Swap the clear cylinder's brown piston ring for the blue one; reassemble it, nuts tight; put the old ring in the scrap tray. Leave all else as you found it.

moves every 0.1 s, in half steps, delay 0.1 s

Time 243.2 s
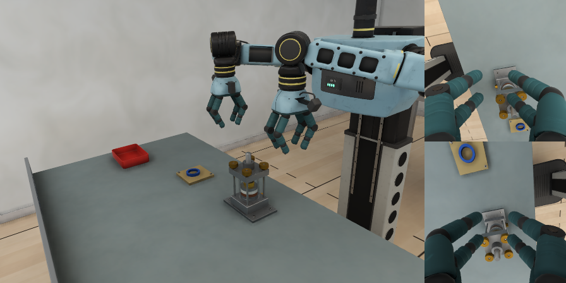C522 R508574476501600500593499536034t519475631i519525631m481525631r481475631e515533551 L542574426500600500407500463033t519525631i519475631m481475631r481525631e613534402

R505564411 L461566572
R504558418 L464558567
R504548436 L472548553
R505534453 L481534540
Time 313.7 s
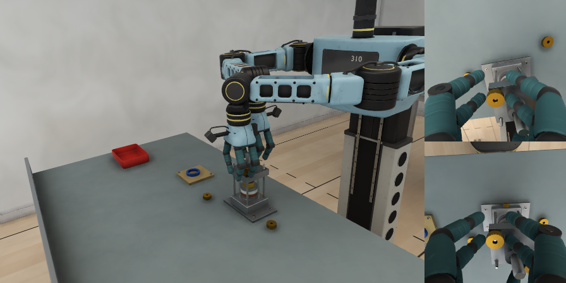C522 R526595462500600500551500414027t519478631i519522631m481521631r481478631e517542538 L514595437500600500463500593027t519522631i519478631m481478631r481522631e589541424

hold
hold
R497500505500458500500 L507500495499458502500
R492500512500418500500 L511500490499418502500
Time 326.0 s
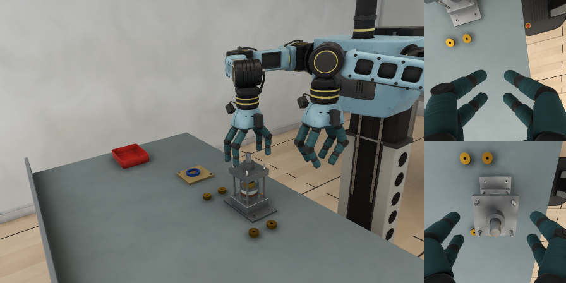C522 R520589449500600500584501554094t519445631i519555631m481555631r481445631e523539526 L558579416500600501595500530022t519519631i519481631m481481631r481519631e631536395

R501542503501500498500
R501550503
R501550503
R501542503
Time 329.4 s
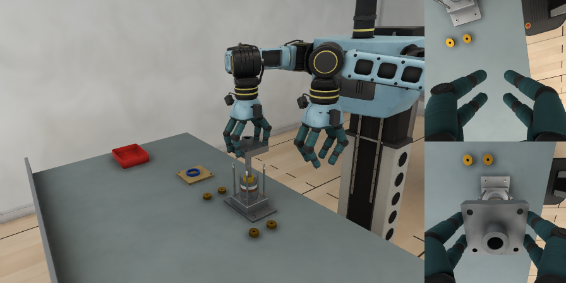C522 R520582449500600500584500554074t519455631i519545632m481545632r481455632e523535525 L558579416500600501595500530022t519519631i519481631m481481631r481519631e631536395

R503438504
R503446504
R501462503
R500478504
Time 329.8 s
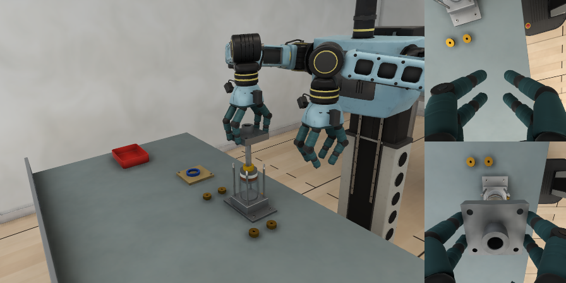C522 R520573449500600500584500554074t519455631i519545632m481545632r481455632e524531525 L558579416500600501595500530022t519519631i519481631m481481631r481519631e631536395

hold
hold
hold
R503508504
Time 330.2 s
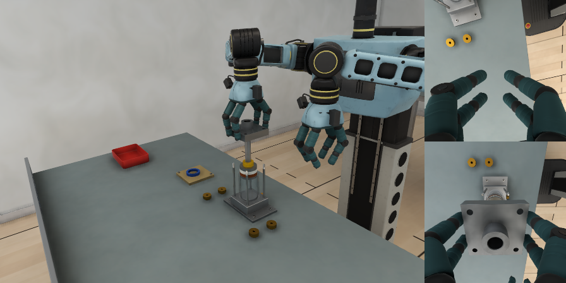C522 R520571449500600500584499555074t519455631i519545632m481545632r481455632e525530525 L558579416500600501595500530022t519519631i519481631m481481631r481519631e631536395

R503524504
R503538504
R502544505
R503546504
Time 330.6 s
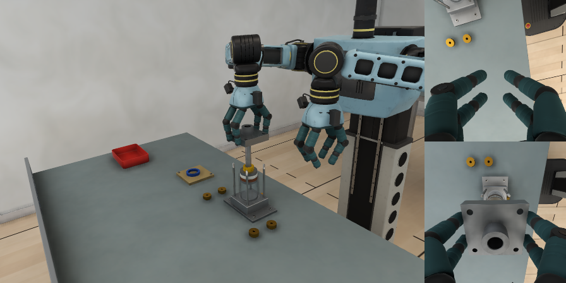C522 R520576449500600500584500554074t519455631i519545632m481545632r481455632e524532525 L558579416500600501595500530022t519519631i519481631m481481631r481519631e631536395

R503546504
R503546504
R505546504
R505542504
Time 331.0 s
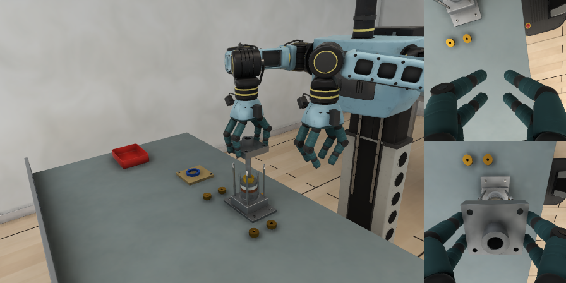C522 R520584449500600500584500554074t519455631i519545632m481545632r481455632e523536525 L558579416500600501595500530022t519519631i519481631m481481631r481519631e631536395

R502536505
R500534504
R501536503
R501536503
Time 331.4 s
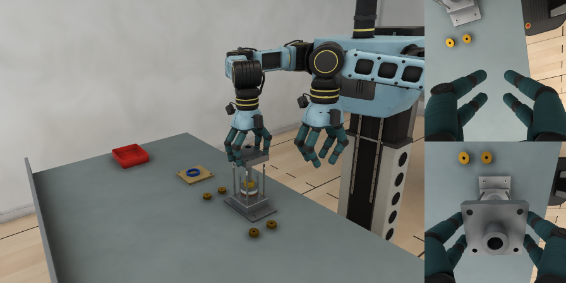C522 R520590449500600500584500554074t519455631i519545631m481545632r481455632e523539526 L558579416500600501595500530022t519519631i519481631m481481631r481519631e631536395

R501534503
R501534503t500515500i500473497m500476497r500526498
R501534503
R501532503499500502500
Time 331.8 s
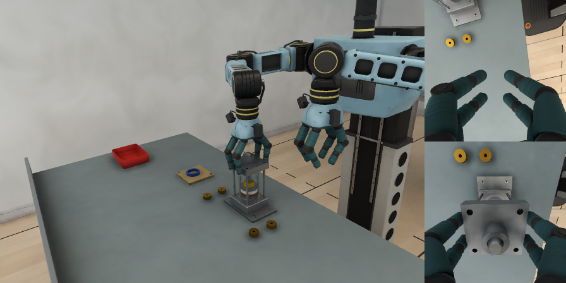C522 R520596449500600500584499554074t519455631i519545631m481545632r481455632e523542526 L558579416500600501595500530022t519519631i519481631m481481631r481519631e631536395

R501532503
R501516503
R501498503
R501482503
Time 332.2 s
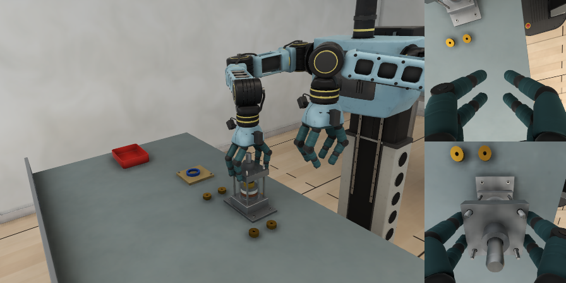C522 R520601449500600500584500554074t519455631i519545631m481545631r481455632e523544526 L558579416500600501595500530022t519519631i519481631m481481631r481519631e631536395

R501474503
R503468504t500517499i500471496m500474497r500528497
R503466504
R503466504
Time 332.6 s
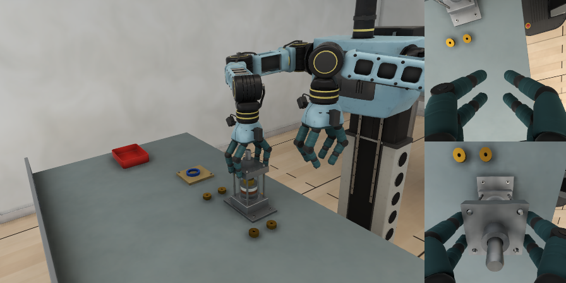C522 R520598449500600500584500554074t519455631i519545631m481545631r481455632e523543526 L558579416500600501595500530022t519519631i519481631m481481631r481519631e631536395

R501468503
R501468503
R501464503
R503464504
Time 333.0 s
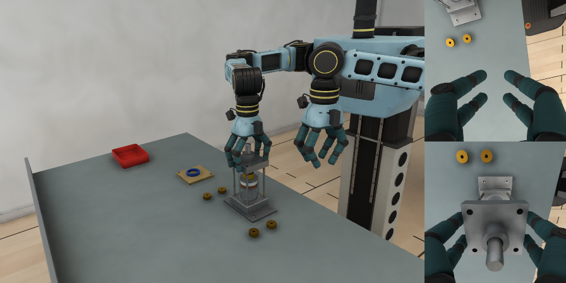C522 R520593449500600500584500554074t519455631i519545631m481545631r481455632e523541526 L558579416500600501595500530022t519519631i519481631m481481631r481519631e631536395

R503464504t500516499i500472496m500475497r500527497
R503468504
R501468503
R501470503
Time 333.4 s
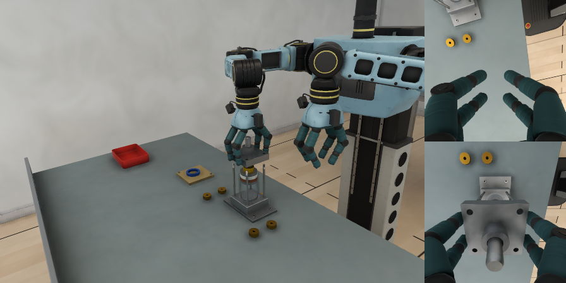C522 R520588449500600500584500554074t519455631i519545631m481545631r481455632e523538526 L558579416500600501595500530022t519519631i519481631m481481631r481519631e631536395

R503468504t500515500i500473497r500526498
R502466505
R502464505
R501458503t500517499i500471496m500474497r500528497
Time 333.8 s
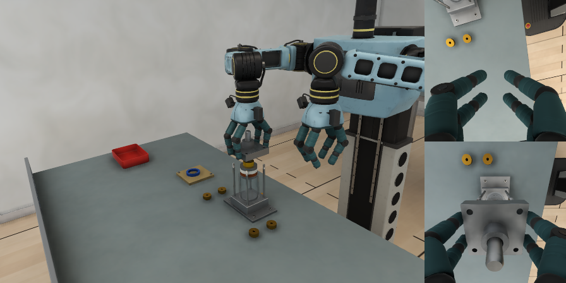C522 R520584449500600500584500555074t519454631i519545631m481545631r481455632e523536526 L558579416500600501595500530022t519519631i519481631m481481631r481519631e631536395

R501454503t500519499i500469495m500472496r500530496
R503450504
R503450504
R503450504
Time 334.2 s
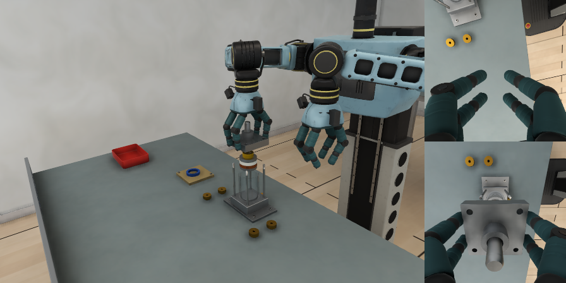C522 R520577449500600500584500554074t519455631i519545631m481545631r481455632e523533526 L558579416500600501595500530022t519519631i519481631m481481631r481519631e631536395

R503454504
R503466504t500518499i500470496m500473497
hold
hold
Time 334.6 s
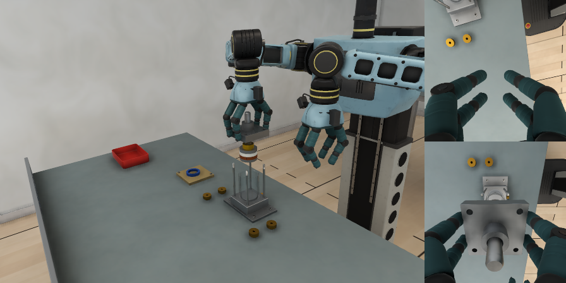C522 R520571449500600500584500554074t519455631i519545631m481545631r481455632e524530525 L558579416500600501595500530022t519519631i519481631m481481631r481519631e631536395

R500494504
Ri500471496r500529497
hold
R509496509500498500500 L504504511505498503500t500512500i500488500m500488500r500512500
R524496518500494500500 L508512524514494509500t500520500i500480500m500480500r500520500
R549498532498488499500 L516528541527490517500r500518500
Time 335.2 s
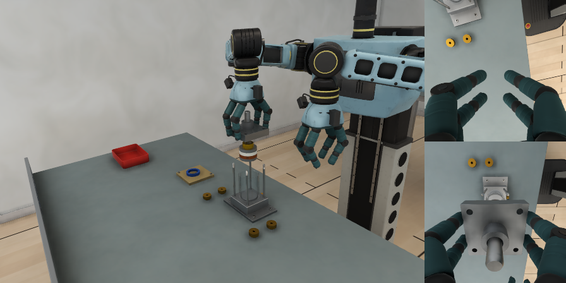C522 R520571449500600500584500555074t519455631i519545631m481545631r481455632e524530525 L558579416500600501595500531026t519521631i519479631m481479631r481521631e631536395

R574500549498480499500 L523540558540486523500
R594504563500476500500 L529550569550484530500
R606510571500472500500 L531554575555482533500
R597534566501476498500 L530558576559480535500
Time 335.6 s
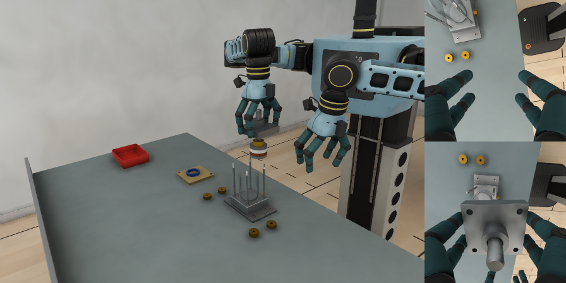C522 R530572456499600499578501562074t519455631i519545631m481545631r481455632e521531531 L560585424487597519593505537061t519539631i519462631m481462631r481538631e641541393

R575568552501482498500 L525564577559480535500
R546600533 L518570573560480533500
R524622518 L510576567560480533500
R509626509 L501582558561478536500
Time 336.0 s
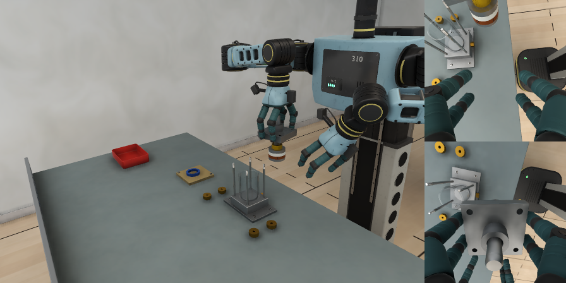C522 R543582464499600499571501570074t519455631i519545631m481545631r481455632e518536536 L564595437466582546587508549062t519539631i519461631m481461631r481539631e657548394

R505618504 L492588549559478535500
R505594504 L488584539552480531500e517566519
R503562504 L486570529541484526500e517590530
R503534504 L486556524532488522500e526622552
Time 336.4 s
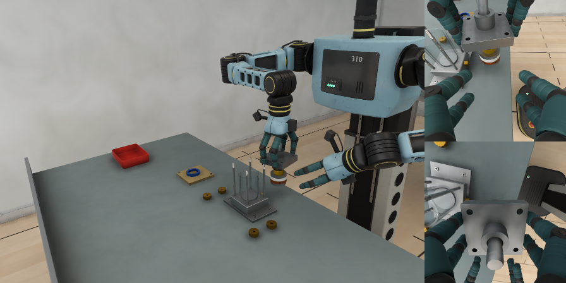C522 R544602465500600500571500571074t519455631i519545631m481545631r481455632e518545537 L562608447447555565580505560062t519539631i519461631m481461631r481539631e663556396

R501520503 L487546518527488517500e536650582
R500514504 L490544511525488517500e540662615
R500512504 L494542504523486513500e535658641
R501512503 L494536504520488514500e515656673
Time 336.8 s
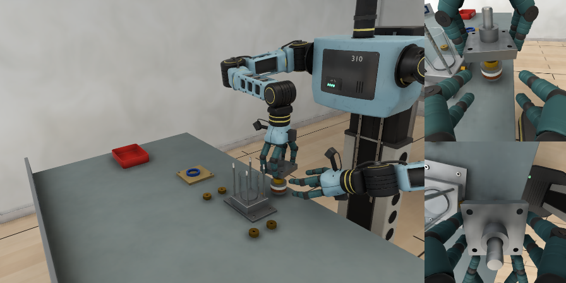C522 R544608465500600500571500571074t519455631i519545631m481545631r481455632e518548537 L559616451439536570576503565062t519539631i519461631m481461631r481539631e667578407

R501512503 L494536504517488510500e481652719
R501508503 L492534512513490504500e463616697
L487528523e460568634
L474518536e463532569
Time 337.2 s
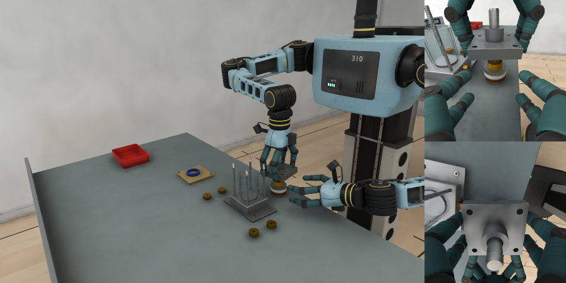C522 R544610465500600499571500571074t519455631i519545631m481545631r481455632e518549537 L558621451432524570572502569062t519539631i519461631m481461631r481539631e667602437

L461510544
R501500503 L454506549
L453504551
L457502548
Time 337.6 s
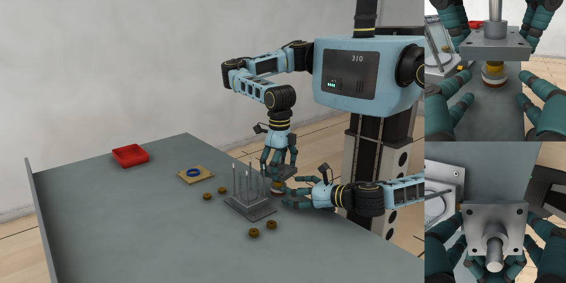C522 R544610465500600499570500571074t519455631i519545631m481545631r481455632e518549537 L552624457432524569571500570062t519539631i519461631m481461631r481539631e661606446

L463502540
L475500528
hold
hold
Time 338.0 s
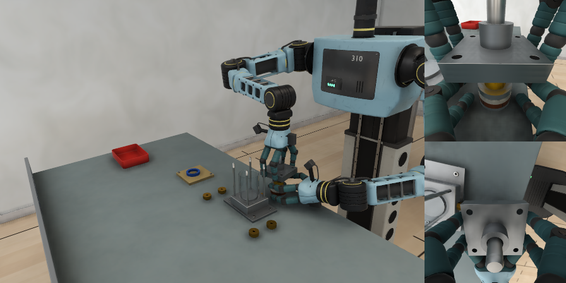C522 R544610465500600499571500571074t519455631i519545631m481545631r481455632e518549537 L546624463432524569571500570062t519539631i519461631m481461631r481539631e656607448

hold
hold
Lt500491500i500509500m500510500r500490500
Lt500488500i500512500m500512500r500488500
Lt500488500i500512500m500512500r500488500
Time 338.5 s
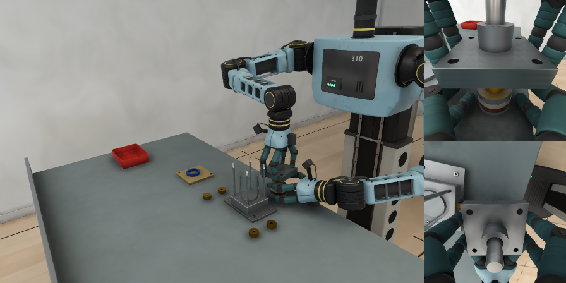C522 R544610465500600499571500571074t519455631i519545631m481545631r481455632e518549537 L545624464432524569571500570055t519535631i519464631m481465631r481535631e656608448

Lt500488500i500512500m500512500r500488500
Lt500495499i500509498m500511498r500490498
Lt500485494i500526490m500530489r500471489
Lt500475487i500539477m500547475r500454475
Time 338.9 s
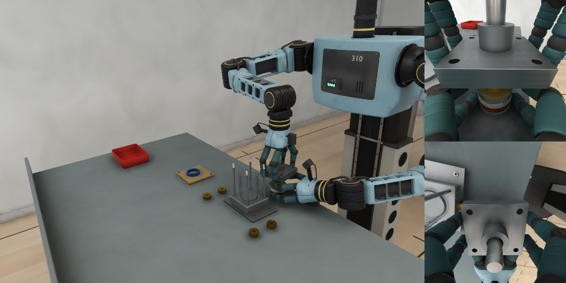C522 R544610465500600499571500571074t519455631i519545631m481545631r481455632e518549537 L545624464432524569571500570029t519523631i519478631m481470632r481530632e656608448

Lt500473485i500540473m500551469r500450469
Li500539473m500551468r500449468
Rt500517500m500474497r500528497 Lt500476487i500539473
hold
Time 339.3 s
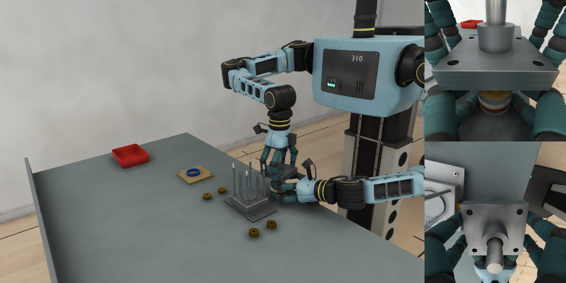C522 R544610465500600499571500571074t519455631i519545631m481545631r481455632e518549537 L545624464432525569571500570021t519518628i519481629m481471631r481528631e656607448

hold
R501488503t500519499i500470496m500473496r500530496
R501476503t500520499i500468495m500470496r500532496
R501462503t500521498i500467494m500469495r500533495 L502500501
R501450503
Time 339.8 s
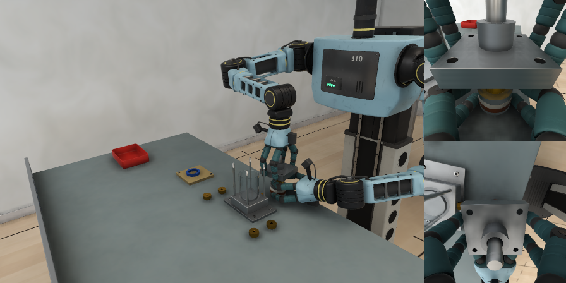C522 R544609465500600500570500571074t518455632i519545631m481545631r481455632e518549537 L545624464432525569571500570021t519518628i519481629m481471631r481528631e656608448

R501438503m500470495
R501430503t500520499i500468495r500532496
R501426503t500519499i500469496m500472496r500531496
R501426503
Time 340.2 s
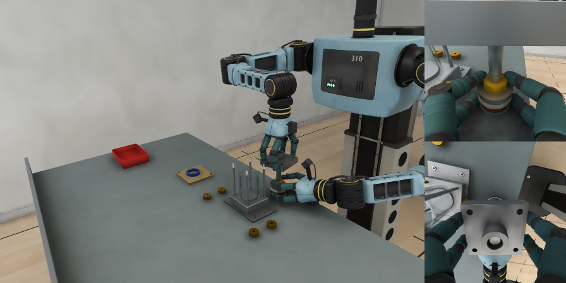C522 R544600465500600500570500571074t518455631i519545631m481545631r481455632e518545537 L545624464432525569571500570021t519518628i519481629m481471631r481528631e656608448

R501432503t500518499i500470496m500473496r500530496
R501442503
R501460503 Lt500477488m500551467
hold
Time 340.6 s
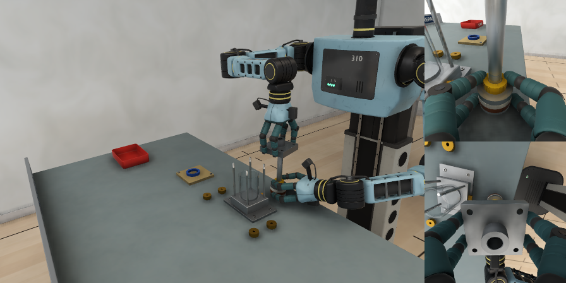C522 R544590465500600499571500571074t518455631i519545631m481545631r481455632e518541537 L545624464432525569571500570020t519518628i519481629m481471631r481528631e656607448

hold
Ri500471496m500474497r500529497
Rt500517499
Rr500528497 Li500539473r500449467
R495496506 Lt500488495i500523489m500530488r500470488
R481496517500502500500 Lt500501500i500500499m500501500r500501500
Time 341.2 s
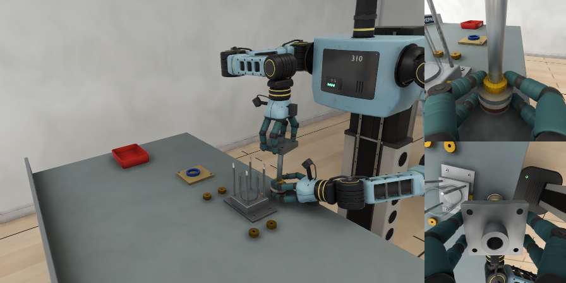C522 R544589465500600499571500571074t518455631i519545631m481545631r481455632e518540537 L545624464432524569571500570020t519518628i519482629m481471631r481528631e656607448

R458496533500504500500 Lt500502500i500498500m500498500r500502500
R435500553500508500500 Lt500503500i500496500m500496500r500504500
R414500568500510500500 Lt500512501i500487501m500490500r500509500
R402498579500510500500 Lt500518502i500482502m500488500r500512500
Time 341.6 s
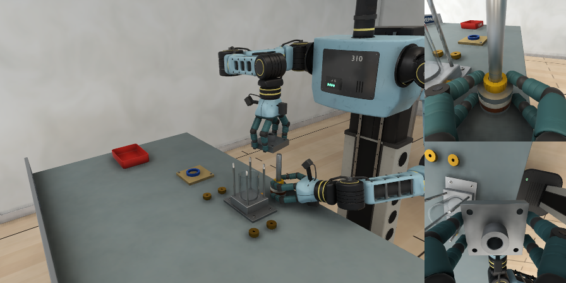C522 R537589471500600499572500569074t518455631i519545631m481545631r481455632e516540543 L545624464432524569571500570028t519522628i519478629m481468631r481532631e656608448

R397502581502510501500 L509496495t500515502i500485502m500493500r500508500
R396510583502512501500e494502590 L522494482t500507502i500492501m500499500r500501500
R404532576502512501500e500506580 L536490466
R418562565502512501500 L549486453
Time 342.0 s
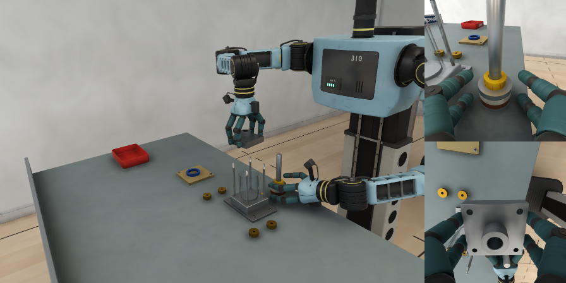C522 R519590484501600500577500564074t518455631i519545631m481545631r481455632e514541558 L547624462432524569571500570059t519538631i519463631m481460631r481540631e657607448

R442592547502512501500 L550474451494502495500t500488500i500512500m500511500r500489500
R466614530502512501500 L542460458477508487500m500512500r500488500e522480450
R484622515499510502500 L530448470462514477500t500488500i500512500m500512500r500488500e502476430
R495620506499510502500 L518438480451518472500i500511500m500512500r500488500e478472416
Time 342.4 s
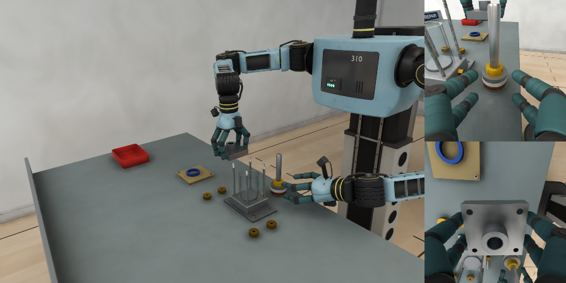C522 R510606491501600500581499559074t518455631i519545631m481545631r481455632e514545567 L554619455434532569573502569040t519528631i519471631m481469632r481531631e663605443

R501602503499508502500 L513434486447520468500t500494500i500505500m500506500r500495500
R504578500499506502500 L511430492445520467500t500495500i500505500m500506500r500495500
R504554500 L505430494443520466500t500496499i500505499m500506499r500495499
R504538500 L500430500443520466500t500489496i500518494m500518494r500482494
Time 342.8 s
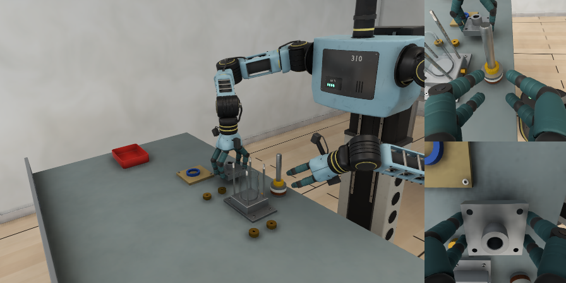C522 R509622491500600500583500555074t518455631i519545631m481545631r481455632e515552566 L556609453451562561581507559026t519521631i519479631m481478631r481523631e658600429

R504526502500502500500t500509501i500485500m500487500r500514500 L490434506443518466500t500496498i500506498m500506498r500494498
R504516502t500499500i500499500m500499500r500499500 L481436516443518466500t500501501i500498501m500498501r500501501
Rt500498500i500502500m500502500r500498500 L472440522443520466500i500492503e343418458
R502502501t500496500i500504500m500504500r500496500 L464446529442520468500m500494502e340398468
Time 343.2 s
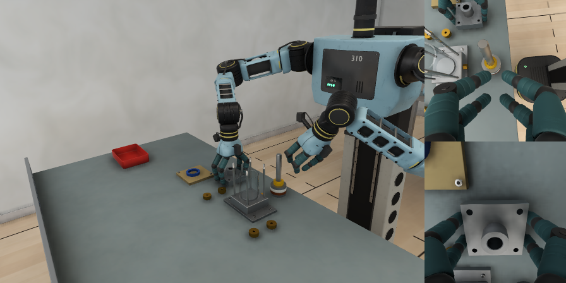C522 R509627491500600500584500555077t518453631i519546631m481546631r481453632e515554566 L555600454471586541588507547015t519517630i519485630m481485630r481516630e638592417

Rt500493500i500509500m500509500r500493500 L460452532442520468500e342380482
Rt500493500i500509500m500509500r500492500 L457454535442520468500e349374505
Ri500506500m500506500r500495500 L463468531449518471500e376388518
Rt500498500m500502500 L474490523463512480500e419422521
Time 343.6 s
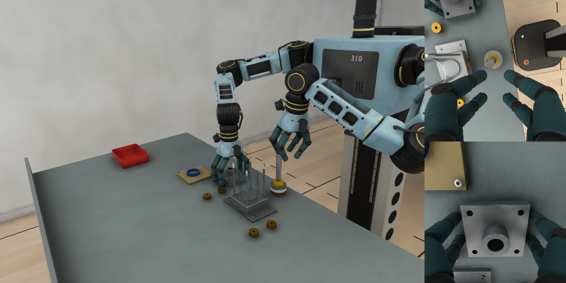C522 R509627491500600500584500555091t518446631i519554632m481554631r481446632e515554566 L548593459493599513594502534022t519519631i519481631m481481631r481519631e612575413

R504488502495500497500 L485504513478506490500e457456515
R504472500487502494500
R502454501478504490500t500511500i500489500m500489500r500510500 L499504502
R501440503470506484500
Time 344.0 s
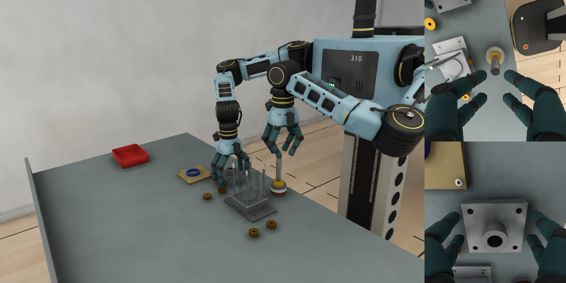C522 R509625491502600496584500554093t518445631i519555632m481555631r481446632e515554567 L546593460500600500595500531022t519519631i519481631m481480631r481519631e602565416

R505430503465506481500t500510499i500490499m500489499r500510499
R515428501461506479500t500510499i500490499m500489499r500509499
R532438493459508478500t500511500i500489500m500489500r500510500
R553458486458508476500t500512500i500488500m500488500r500512500
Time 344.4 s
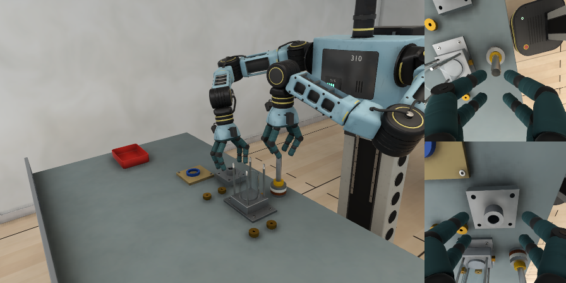C522 R510614491512596476586502551067t518459631i519542631m481541631r481457631e517551578 L545593461500600500595500531022t519519631i519481631m481480631r481519631e602565416

R569474482458508476500t500511500i500488500m500489500r500512500
R577482479458508476500t500505500i500495500m500495500r500510500
R579486478458508477500t500504500i500495500m500495500r500505500
R582488477456508477500t500503499i500495499m500496499r500504499
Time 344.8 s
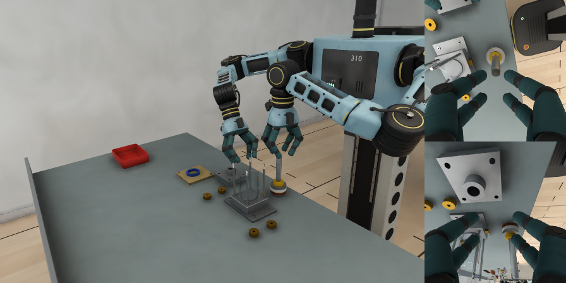C522 R521609488523586454588501547045t518470631i519531631m481531631r481470631e520552587 L545593461500600501595500531022t519519631i519481631m481480631r481519631e602565416

R577490479459506478500t500510498i500485497m500485497r500513497
R567490481465506481500t500504499i500494499m500494499r500507499
R554496479474512485500t500498501i500502501m500502501r500499501
R543504476484522492500r500494501
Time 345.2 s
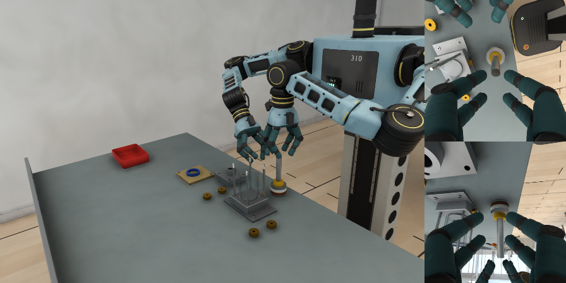C522 R533607484530571436590501543029t518477630i519522630m481522629r481478630e524554594 L545593461500600500595500531022t519519631i519481631m481480631r481519631e602565416

R537510469491532496500
R535514464495540497500
R537514460496544498500i500501500m500501500
R539514456496548500500e494542466
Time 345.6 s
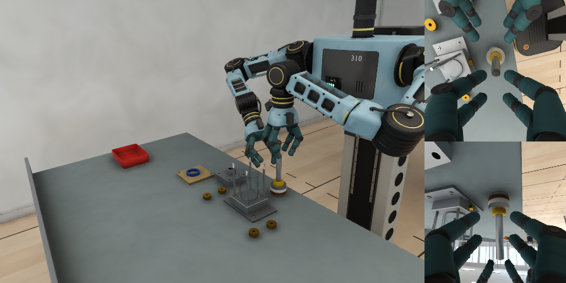C522 R538609479519567428597500526040t518472631i519528631m481528631r481472631e525556594 L545593461500600500595500531022t519519631i519481631m481480631r481519631e602565416

R536512457496548500500
R533510458496546500500
R523504467496536500500
R514502480496524500500
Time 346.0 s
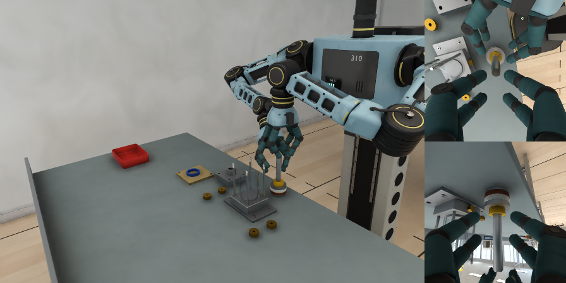C522 R544612472501566425600500501040t518472631i519528631m481528631r481472631e525565588 L545593461500600500595500531022t519519631i519481631m481480631r481519631e602565416

hold
hold
hold
hold
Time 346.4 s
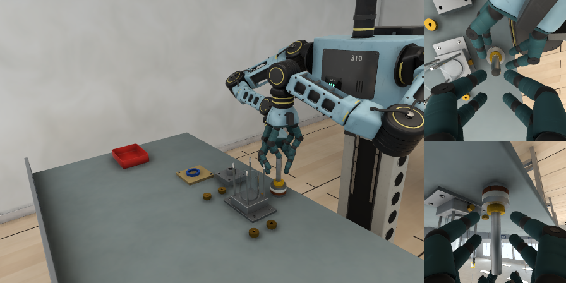C522 R545612470495564424600500493040t518472631i519528631m481528631r481472631e526569585 L545593461500600500595500531022t519519631i519481631m481480631r481519631e602565416

hold
hold
R503498499
R504498497 L504500497
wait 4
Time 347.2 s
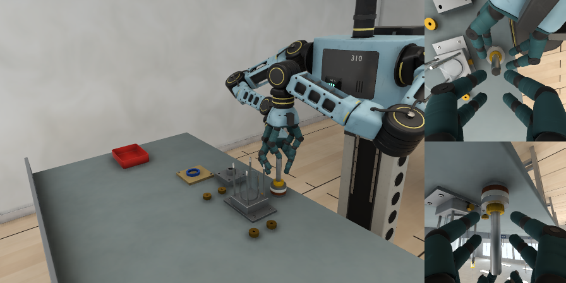C522 R545612470495564424600500493040t518472631i519528631m481528631r481472631e525570585 L546593460500600500595500531022t519519631i519481631m481480631r481519631e602565416

L502496501
Le498488495
hold
hold
L504498500
